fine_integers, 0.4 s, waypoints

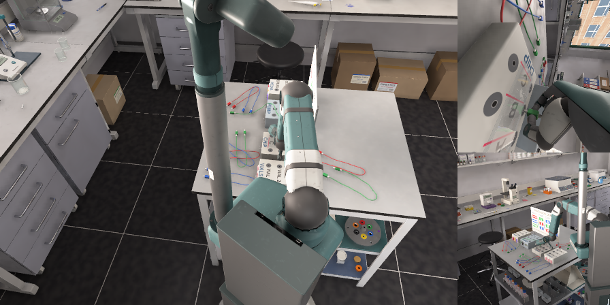R 575 385 56, 78 -7 -63, 9 100 -1, 2, tips 18 34 106, 18 56 108, 6 46 63. Base. Camera -366 -159 1173, 46 45 -76, 66 -75 -5
57512,38461,5587,925,22475,-566,153,1787,3436,10632,1845,5620,10850,645,4557,6257,0,0,0

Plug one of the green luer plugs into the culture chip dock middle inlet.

57468,38353,5768,1019,22666,-636,0,2098,5103,9733,2214,3989,9744,646,4555,6266,-4,0,5
